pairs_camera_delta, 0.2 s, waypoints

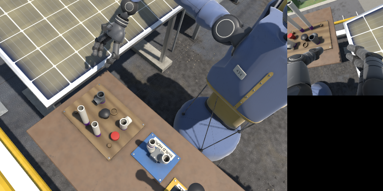R -193 -177 1021, -50 78 37, -57 -62 53, 72, tips 0 -48 176, 15 47 178, -15 47 178. Base. Camera 939, 8 -48 -87

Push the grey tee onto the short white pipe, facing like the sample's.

position x=+1 y=+9 z=+1 rotation rx=-0.4 ry=+0.0 rz=-0.6 grip=+1 thumb thumb_x=+0 thumb_y=+0 thumb_z=+0 index index_x=+0 index_y=+0 index_z=+0 middle middle_x=+0 middle_y=+0 middle_z=+0 | base forward=+0 left=+0 turn_left=+0.0
